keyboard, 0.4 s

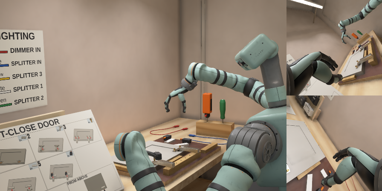R 142 297 1533, 0 100 0, -94 0 35, 63, tips 13 1 104, 18 78 105, 3 77 105. L -30 343 1081, 0 76 64, 1 64 -76, 22, tips 13 -22 104, 18 -56 105, 4 -57 106. Base. Camera 490, 0 15 99, 100 2 0

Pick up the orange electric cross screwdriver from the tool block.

R> d1 f1 w2 x1 L> d1 w2
